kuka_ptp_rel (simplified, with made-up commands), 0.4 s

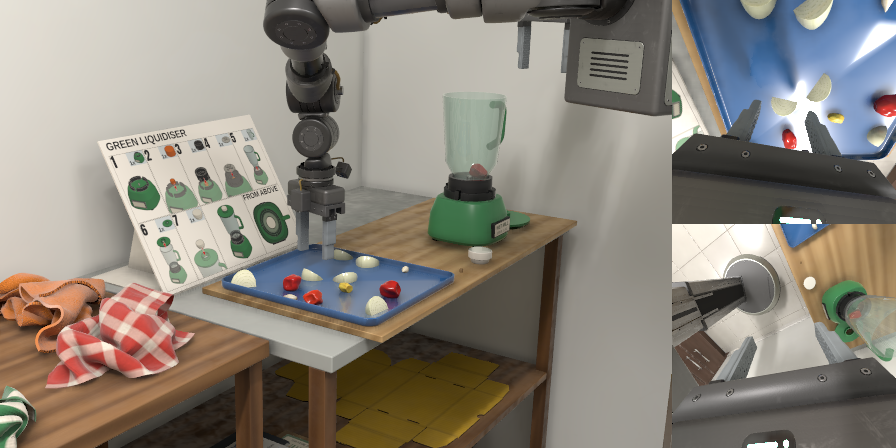R joints 128 -7 -98 120 -60 26 121, 320 39 405, 0 0 -100, 98 17 0, 82. L joints 84 47 -124 89 -51 -4 53, 491 408 71, 0 0 -100, -98 -17 0, 62. Torso joints 924. Camera -840 1143 534, 83 -49 -26, -50 -86 1

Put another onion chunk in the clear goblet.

R: PTP_REL {A1 0.00, A2 0.12, A3 0.03, A4 0.18, A5 0.02, A6 -0.06, A7 0.07}
L: PTP_REL {A1 -4.67, A2 -1.37, A3 0.05, A4 -4.53, A5 3.54, A6 -0.32, A7 -2.33}
L: GRIP(59.1)
